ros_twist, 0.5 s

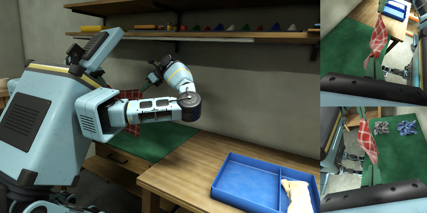R 398 -210 299, -11 69 -72, 99 16 0, 2. L 353 21 297, 11 -68 -72, -99 -16 0, 2. Base. Camera -514 -824 513, 84 46 -27, 49 -87 5

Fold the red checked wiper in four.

right_twist: {linear: {x: 0.000, y: 0.000, z: 0.000}, angular: {x: 0.00, y: 0.00, z: 0.00}}
right_gripper: {position: 0.003}
left_twist: {linear: {x: 0.000, y: 0.000, z: 0.000}, angular: {x: 0.00, y: 0.00, z: 0.00}}
left_gripper: {position: 0.004}
cmd_vel: {linear: {x: 0.000, y: 0.000}, angular: {z: 0.000}}
